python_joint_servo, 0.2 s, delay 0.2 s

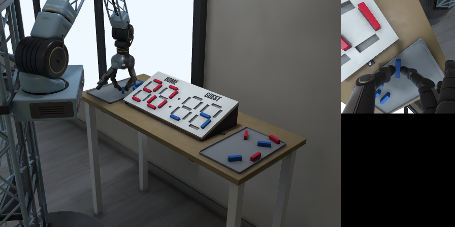R joints -59 41 3 113 -1 26 -115, 332 530 58, -3 0 -100, -100 4 3, 10, tips 0 -19 177, 30 119 162, 0 15 179, -30 118 163. Torso joints 524. Base. Camera 331 -1405 822, 11 90 -43, 99 -12 1
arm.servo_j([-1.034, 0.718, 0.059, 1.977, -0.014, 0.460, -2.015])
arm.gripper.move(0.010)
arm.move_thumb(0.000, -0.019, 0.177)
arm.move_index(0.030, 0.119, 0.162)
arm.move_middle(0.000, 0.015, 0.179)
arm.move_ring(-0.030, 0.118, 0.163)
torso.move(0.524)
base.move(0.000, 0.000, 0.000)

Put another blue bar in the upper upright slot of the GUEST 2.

arm.servo_j([-0.966, 0.576, 0.010, 2.089, -0.009, 0.415, -1.960])
arm.gripper.move(0.000)
arm.move_thumb(0.000, -0.014, 0.175)
arm.move_index(0.030, 0.113, 0.166)
arm.move_middle(0.000, 0.008, 0.176)
arm.move_ring(-0.030, 0.114, 0.166)
